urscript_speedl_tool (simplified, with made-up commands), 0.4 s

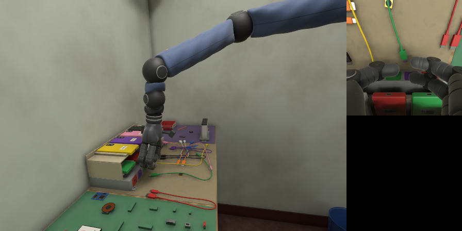R -101 340 616, -11 99 4, -30 1 -95, 17, tips 0 -20 158, 15 19 160, -15 19 160. Base. Camera 1200, -1 23 97, 100 5 0

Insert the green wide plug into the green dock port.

speedl(in_tool([-0.004, 0.003, -0.004, -0.01, -0.01, 0.00]), a=5)
rq_move(223)
set_thumb([0.000, 0.000, 0.000])
set_index([0.000, 0.000, 0.000])
set_middle([0.000, 0.000, 0.000])
set_base([0.000, 0.000, 0.000])
